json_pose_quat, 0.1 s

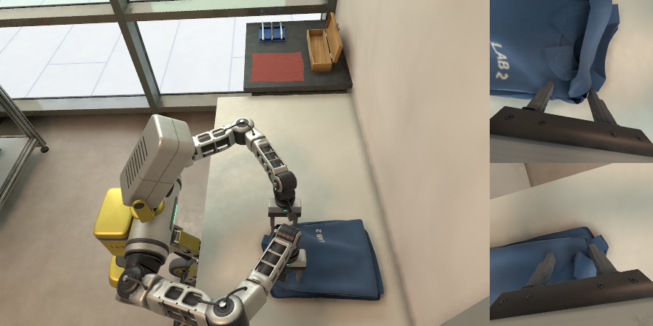R 464 -133 874, 0 -22 -98, -100 0 0, 65. L 462 47 872, -1 -29 -96, -100 0 1, 65. Base. Camera 409 -516 1959, -7 62 -78, 100 4 -6
{"right": {"position": [0.464, -0.133, 0.874], "rotation": [0.078, 0.704, -0.702, 0.077], "gripper": 0.065}, "left": {"position": [0.462, 0.047, 0.872], "rotation": [0.109, 0.701, -0.698, 0.100], "gripper": 0.065}, "base": [0.000, 0.000, 0.000]}

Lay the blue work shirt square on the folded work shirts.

{"right": {"position": [0.459, -0.131, 0.875], "rotation": [0.089, 0.707, -0.699, 0.063]}, "left": {"position": [0.455, 0.046, 0.874], "rotation": [0.123, 0.702, -0.696, 0.088]}}
